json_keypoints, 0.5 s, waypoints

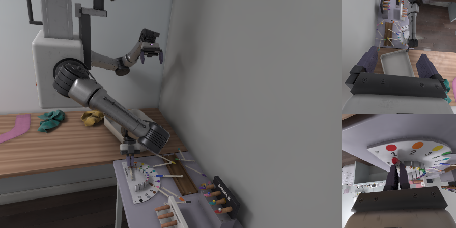R 294 -205 838, -6 -56 -83, 100 -9 -1, 7. L 453 83 1306, -4 -80 -60, -100 8 -4, 94. Base. Camera 49 -1103 1614, 39 81 -45, 92 -36 14
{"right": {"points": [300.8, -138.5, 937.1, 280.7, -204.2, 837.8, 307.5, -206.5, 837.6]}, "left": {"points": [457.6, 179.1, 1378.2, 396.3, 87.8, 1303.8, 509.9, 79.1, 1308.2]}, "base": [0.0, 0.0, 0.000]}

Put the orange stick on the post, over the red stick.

{"right": {"points": [300.7, -138.5, 940.6, 273.2, -203.6, 841.4, 315.0, -207.2, 841.0]}, "left": {"points": [457.7, 179.1, 1378.3, 396.4, 87.7, 1303.9, 510.0, 79.1, 1308.3]}}
